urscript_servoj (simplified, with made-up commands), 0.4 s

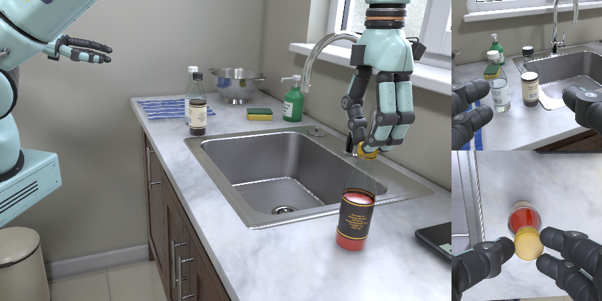R joints 50 26 -35 66 -16 85 44, 217 -858 1119, -5 -4 -100, -86 -51 6, 23, tips 0 -24 177, 15 22 178, -15 21 178. L joints 16 43 32 116 -77 -35 118, 607 -105 1149, 30 -93 -23, -95 -31 0, 73, tips 0 49 177, 15 -47 178, -15 -48 178. Torso joints 589. Camera -421 -767 1335, 90 22 -39, 25 -97 3
right: servoj([0.8766, 0.4495, -0.6133, 1.1447, -0.2862, 1.4789, 0.7708])
right: rq_move(217)
right: set_thumb([0.000, -0.024, 0.177])
right: set_index([0.015, 0.022, 0.178])
right: set_middle([-0.015, 0.021, 0.178])
left: servoj([0.2821, 0.7522, 0.5613, 2.0194, -1.3352, -0.6042, 2.0603])
left: rq_move(132)
left: set_thumb([0.000, 0.049, 0.177])
left: set_index([0.015, -0.047, 0.178])
left: set_middle([-0.015, -0.048, 0.178])
set_torso([0.589])

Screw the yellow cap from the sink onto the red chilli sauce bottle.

right: servoj([0.8793, 0.4534, -0.6125, 1.1404, -0.2847, 1.4811, 0.7689])
right: rq_move(255)
right: set_thumb([0.000, 0.004, 0.165])
right: set_index([0.015, 0.003, 0.171])
right: set_middle([-0.015, 0.001, 0.171])
left: servoj([0.2801, 0.7531, 0.5612, 2.0183, -1.3344, -0.6023, 2.0594])
left: rq_move(131)
